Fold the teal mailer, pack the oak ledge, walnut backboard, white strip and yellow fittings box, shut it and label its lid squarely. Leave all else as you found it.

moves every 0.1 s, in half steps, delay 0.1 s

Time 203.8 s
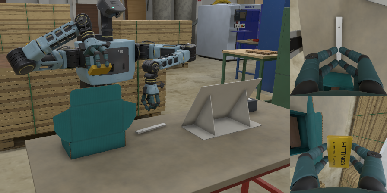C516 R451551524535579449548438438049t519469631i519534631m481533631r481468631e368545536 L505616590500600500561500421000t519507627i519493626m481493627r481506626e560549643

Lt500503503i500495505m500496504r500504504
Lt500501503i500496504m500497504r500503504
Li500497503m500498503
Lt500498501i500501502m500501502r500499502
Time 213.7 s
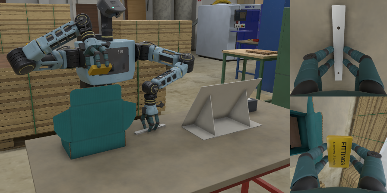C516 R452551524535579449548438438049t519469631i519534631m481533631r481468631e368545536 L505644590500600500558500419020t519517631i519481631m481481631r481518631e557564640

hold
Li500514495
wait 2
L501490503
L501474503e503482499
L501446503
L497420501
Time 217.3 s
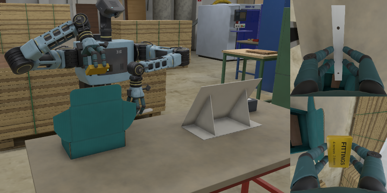C516 R444551523533579448547438437049t519469631i519534631m481533631r481468631e355545537 L482616576499600499559500419019t519517631i519482631m481482631r481517631e539552619

R487500499 B472448474
B470445473
B470446473
B472449475
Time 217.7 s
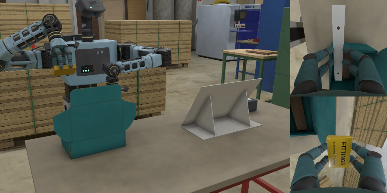C516 R407551519530579446541438433049t519469631i519534631m481533631r481468631e322545540 L450616569500600500553500415019t519517631i519482631m481482631r481517631e511552608

B476457479
B482467484
B489479489
hold
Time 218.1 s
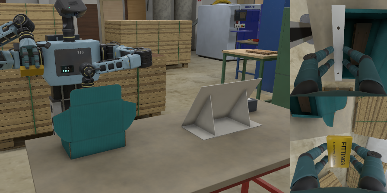C516 R381551518527578444537438431049t519469631i519534631m481533631r481468631e301545543 L426616566501600500548500412019t519517631i519482631m481482631r481517631e493552602

hold
hold
hold
hold
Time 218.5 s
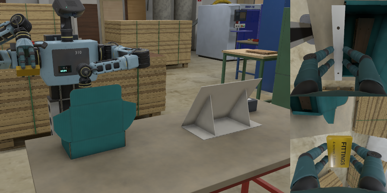C516 R382551518527579444538438431049t519469631i519534631m481533631r481468631e300545543 L427616565500600500548500412019t519517631i519482631m481482631r481517631e493552602

hold
hold
hold
hold
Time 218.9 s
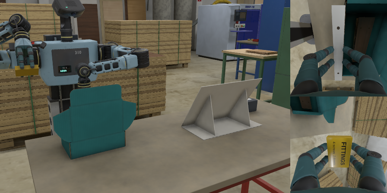C516 R380551518527579444537438431049t519469631i519534631m481533631r481468631e300545544 L426616565500600500548500412019t519517631i519482631m481482631r481517631e493552602

hold
hold
L500498500
L509498486
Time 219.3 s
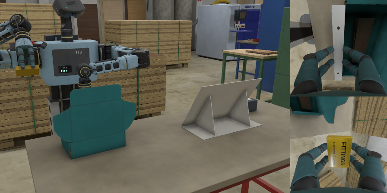C516 R380551518527579444537438431049t519469631i519534631m481533631r481468631e300545544 L426616565500600500548500412019t519517631i519482631m481482631r481517631e493552602

L519500469
L533500438
L544502415
L549508404
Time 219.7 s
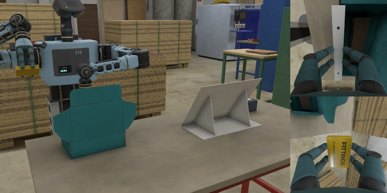C516 R381551518527579444537438431049t519469631i519534631m481533631r481468631e300545544 L429616559500600500548500412019t519517631i519482631m481482631r481517631e492552601

L549518410
L538522434
L527520457
L515514478
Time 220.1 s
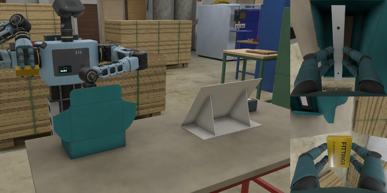C516 R380551518527579444537438431049t519469631i519534631m481533631r481468631e300545544 L436619545500600501548501412019t519517631i519482631m481482631r481517631e489554599

L506506492
hold
Lt500492498
hold
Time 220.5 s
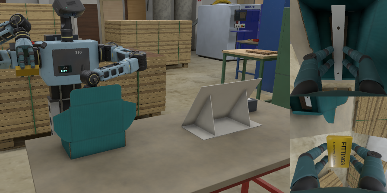C516 R380551518527579444537438431049t519469631i519534631m481533631r481468631e300545544 L437620543500600500548500412019t519517631i519482631m481482631r481517631e489555599

hold
L501512503t500490496i500517493m500516494r500484493
L501528503i500518493
L501554503e493520497
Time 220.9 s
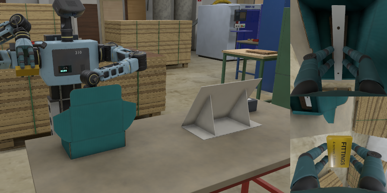C516 R380551518527579444537438431049t519469631i519534631m481533631r481468631e300545544 L437621543500600500548500412018t519517631i519482631m481482631r481517631e489556599

L501570503t500490497m500517494e489528495
L501574503e487530494
L500566504
L501548503
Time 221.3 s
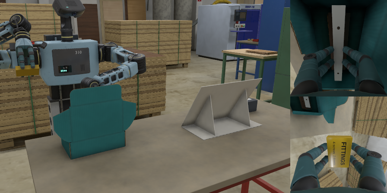C516 R380551518527579444537438431049t519469631i519534631m481533631r481468631e300545544 L437632543500600500548500412018t519517631i519482631m481482631r481517630e487560598

L501534503
L501518503
hold
hold
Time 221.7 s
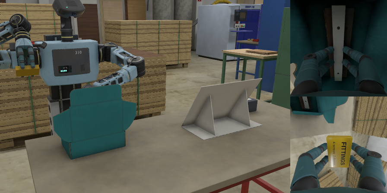C516 R380551518527579444537438431049t519469631i519534631m481533631r481468631e300545544 L437637543500600500548500412018t519517631i519482631m481482631r481517630e487562598

hold
Lt500492497i500514495m500513495r500488495
Lt500497500i500505499m500504499r500496499
Lt500501500i500499500m500499500r500501500
Lt500503500i500497500m500497500r500503500
Lt500505500i500495500m500495500r500505500
Lt500511500i500491500m500491500r500510500
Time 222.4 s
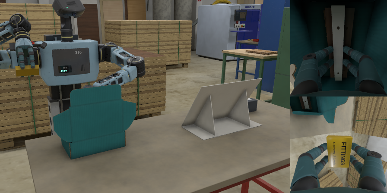C516 R380551518527579444537438431049t519469631i519534631m481533631r481468631e300545544 L437637543500600500548500412023t519519631i519479631m481480631r481519631e487562598

Lt500511499i500491500r500507500
Lt500510499i500492499m500495500
Lt500503500i500497500m500499500
Lt500499500i500501500m500501500
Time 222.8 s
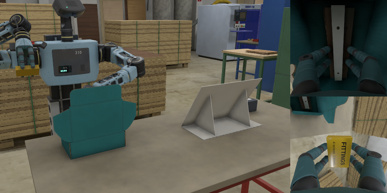C516 R380551518527579444537438431049t519469631i519534631m481533631r481468631e300545544 L437637543500600500548500412043t519530631i519470631m481472631r481526631e487562598

Lt500497500i500503500
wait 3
R503500504 L501496503
R513508510504500502500 L501484503
R527520522509500504500 L501466503
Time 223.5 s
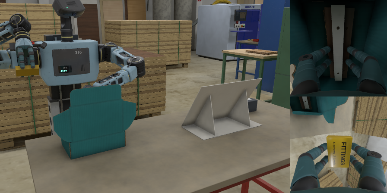C516 R380551518527579444537438431049t519469631i519534631m481533631r481468631e300545544 L437637543500600500548500412039t519528631i519473631m481473631r481527631e487562598

R551540537516500508500 L501438503
R576558551524498511500 L504412506
R599578566531498514500e603488444 L517394521
R614590577536498517500e617476449 L534390545
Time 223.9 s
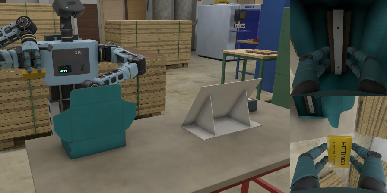C516 R387556523524583450539445426049t519469631i519534631m481533631r481468631e307545538 L437629543500600500548500412039t519528631i519473631m481473631r481527631e488559599

R622598584539498516500e631486455 L563418578
R625602587541498517500e641504462 L585454606
R627604588541498517500 L599484624
R626606585541498517500 L606498633e589490636
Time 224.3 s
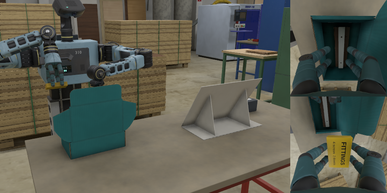C516 R408574537515595472545468417049t519469631i519534631m481533631r481468631e334544529 L447615555500600499548499412039t519528631i519473631m481473631r481527631e502551613

R624614575539500516500 L607502636e577492651
R615626560535500514500 L605504635
R598640530527498513500 L602504631
R577648501520498509500 L596502624
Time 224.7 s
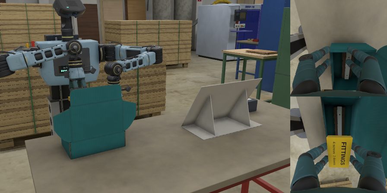C516 R425590547505599490547489412049t519469631i519534631m481533631r481468631e351550529 L462615573500600498548499412039t519528631i519473631m481473631r481527631e512550631

R552640478 L583502610
R533620467506500501500 L566502590
R516588470503500499500 L546502566
R509558476 L529502542
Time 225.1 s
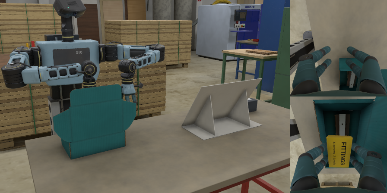C516 R436614546500600500548500412049t519469631i519534631m481533631r481468631e361562532 L478616593500600499548499412039t519528631i519473631m481473631r481527631e515551661

R504532486 L516500523
L506500511
hold
R496500498
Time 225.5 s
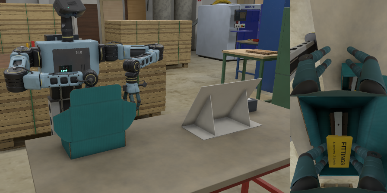C516 R438620544500600500548500412049t519469631i519534631m481533631r481468631e362564532 L481616597500600500548500412039t519528631i519473631m481473631r481527631e514551665

hold
hold
hold
hold
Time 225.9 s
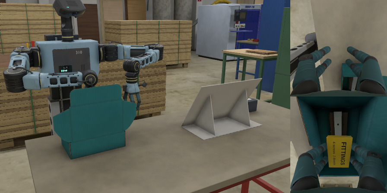C516 R437620543500600500548500412049t519469631i519534631m481533631r481468631e361564532 L481616597500600500548500412039t519528631i519473631m481473631r481527631e514551665

R496498498 L496498500
hold
hold
R496498500 L496498500
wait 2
R497512501e504496500
R497526501e504504502
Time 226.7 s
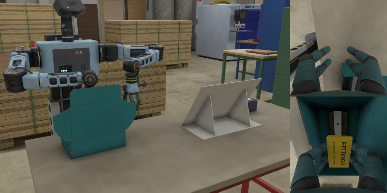C516 R437620543500600500548500412049t519469631i519534631m481533631r481468631e361564532 L480616597500600500548500412039t519528631i519473631m481473631r481527631e514551665

R497546501
R497560501500500500500
R497562501
R497554501
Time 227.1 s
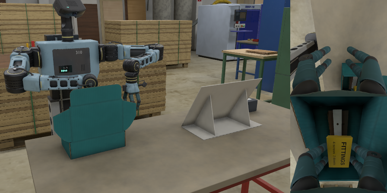C516 R437628543500600500548500412049t519469631i519534631m481533631r481468631e362567533 L480616597500600500548500412039t519528631i519473631m481473631r481527631e514551665

R497540501
R496528500
R496516500
R497508501
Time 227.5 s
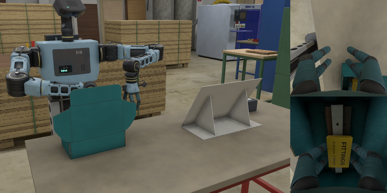C516 R437634543500600500548500412049t519469631i519534631m481533631r481468631e362569534 L480616597500600500548500412039t519528631i519473631m481473631r481527631e514551665

R497502501
hold
hold
Rt500506499i500491499m500491499r500508499 L496498498500492500500t500502500i500497500m500497500r500503500
Rt500500499i500499500m500501500r500500501 L495498496500482500500
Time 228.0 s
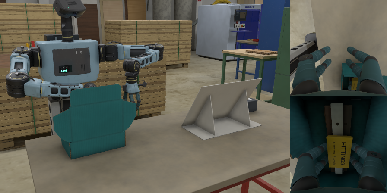C516 R437635543500600500548500412049t519469631i519534631m481533631r481468631e362570534 L480616597500600500548500412039t519528631i519473631m481473631r481527631e514551665

Rt500498500i500502500m500502500r500498500 L492496489500466500500
R497496501t500496500i500504500m500504500r500496500 L489496486500452500500
R497482501t500489500i500510500m500509500r500490499 L487494481500438500500
R497460501t500489500i500510500m500509500 L484492477500428500500
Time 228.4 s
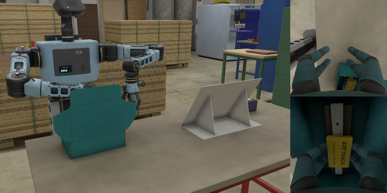C516 R437635543500600500548500412056t519466631i519537631m481537631r481465631e361569534 L480615595500600500564500423043t519529631i519470631m481470631r481529631e515551662

R497426501t500493500i500504500m500505500r500494500 L483492475500420500500e504494462
R493400501500494500500 L483492475500418500500e504492462
R476400500500474500500 L483492475498418499500e503494461
R456420499499452502500 L482492476498418499500e501498465
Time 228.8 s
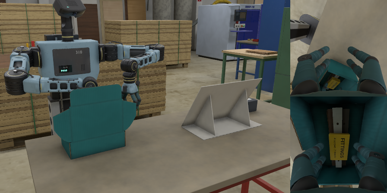C516 R437623543500600500549499413071t519457631i519544631m481543631r481458631e360564532 L477614591500600500590500457043t519529631i519470631m481470631r481529631e515551656

R438450500499432502500 L482490476500418500500e501498465
R430472498501422503500 L483490475500418500500e497498463
R428486499501418503500 L483492475500418500500e499496464
R426492498501418503500 L485492475499418502500e497498468
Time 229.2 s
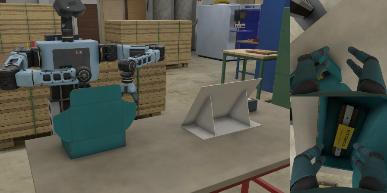C516 R429615543501600499573499431070t519457631i519543631m481543631r481458631e354561530 L475613587500600500600500495043t519529631i519470631m481470631r481529631e515550652

R426492498502418501500 L486488478502418505500e498498475
R425494500502418501500 L489484482504418511500e499498484
R427494501501416503500 L493478486507420519500e499498497
R427494501499416502500 L498474490510424527500e500496513
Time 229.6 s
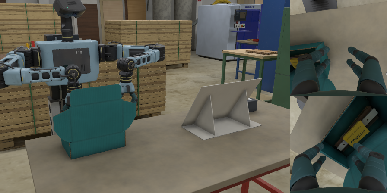C516 R417614542501600500597499475070t519457631i519543631m481543631r481458631e339559529 L473611583497600501589503545043t519529631i519470631m481470631r481529631e515550647

R428494499499416502500 L503468495511426534500
R429494500499418502500 L505466498511428538500
R437496502501418503500 L505464498513428539500
R449498505499416502500e454488509 L505466498512430541500
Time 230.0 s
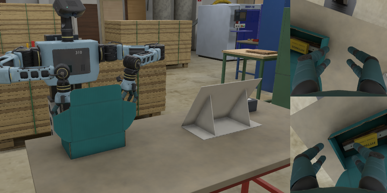C516 R405613542501600499598499521070t519457631i519543631m481543631r481458631e328558530 L473607582478598502562513578043t519530631i519470631m481470631r481529631e515550652

R469502510498416504500 L505466498512430541500
R489506515496418505500 L506466501512430541500
R507508519494418504500 L506466501512428541500
R518510524492418503500 L506466501512428541500
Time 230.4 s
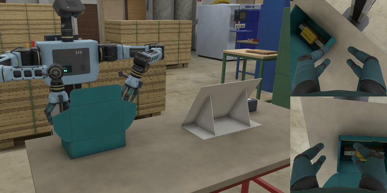C516 R401613543500600498578501562070t519457631i519543631m481543631r481457631e326557531 L474601581457590495524516596043t519530631i519470631m481470631r481529631e515550660

R524512524492418503500 L506466501512428541500
R527512523492420503500 L504466500512430541500
R527514523492420503500 L506462487510434544500
R527514523492420503500e538496494 L509458467506440549500
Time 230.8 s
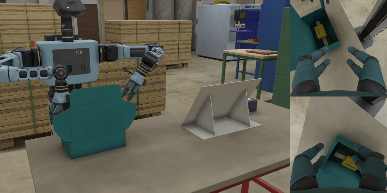C516 R405615547500600494543506590070t519457631i519543631m481543631r481458631e332557529 L474595581443580481481510598043t519530631i519470631m481470631r481529631e513551669

R527514523493418501500 L514450427499452559500
R527512523493418501500 L518444391489464566500e512506446
R527512523493418501500 L523440361480478570500e514512403
R525512523493422501500 L525442346475488568500e509528381
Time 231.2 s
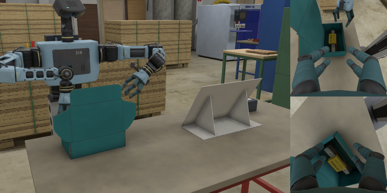C516 R409617551502599490498510599070t519457631i519543631m481543631r481458631e337557529 L476587569427558464455499589043t519530631i519470631m481470631r481529631e515552663

R522512519493430501500 L521450355472494560500e501546375
R518508517495442502500 L516456375474496550500e492556386
R512506512496458500500 L509468409480496537500e487552414
R508502511497472501500 L503478442486498525500e487540443
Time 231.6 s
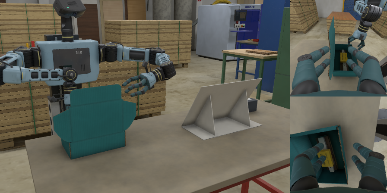C516 R413619553505599488461513591070t519457631i519543631m481543631r481458631e341556529 L480578546414527456453495588043t519530631i519470631m481470631r481529631e514559645

R504502506498484499500 L499488469491498514500
R500500504
hold
hold
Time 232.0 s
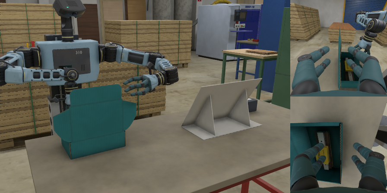C516 R414620554507599487453514587070t519457631i519543631m481543631r481458631e342556529 L481576541413518454453495588043t519530631i519470631m481470631r481529631e513562641

hold
R496514500t500505500i500495500m500495500r500505500 L482498496498500499500t500496500i500505500m500505500r500496500
R495530502 L465498490e495518491
R490550502t500505500i500495500m500495500r500505500 L441498484496500498500t500496500m500505500r500496500e493528488
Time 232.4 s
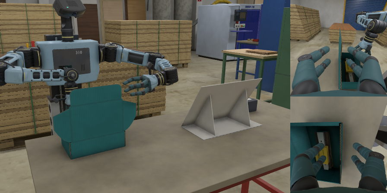C516 R414621554507599487453514587064t519460631i519540631m481540631r481460631e342557529 L479576540413517454453496588038t519527631i519473631m481473631r481527631e513562641

R490560502t500505500i500495500m500495500r500505500 L431498479t500496500i500505500m500505500r500496500e489536486
R490554502t500505500i500495500m500495500r500505500 L436498481496500498500t500496500i500505500m500505500r500496500e489532482
R493540501t500505500i500495500m500495500r500505500 L451498486t500496500m500505500r500496500e491524487
R495522502t500505500i500495500m500495500r500505500 L470498493t500496500i500505500m500505500r500496500
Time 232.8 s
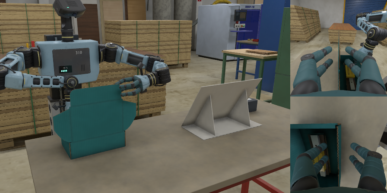C516 R413629554507599488453514587055t519465631i519536631m481536631r481465631e342560529 L470576537413517454452498588029t519523631i519477631m481478631r481524631e512567639

Rt500505500i500495500m500495500r500505500 Lt500496500i500505500m500505500r500496500
Rt500505500i500495500m500495500r500505500 Lt500496500m500505500r500496500
Rt500505500i500495500m500495500r500505500 Lt500496500i500505500m500505500r500496500
Rt500505500i500495500m500495500r500505500 Lt500496500i500505500m500505500r500496500
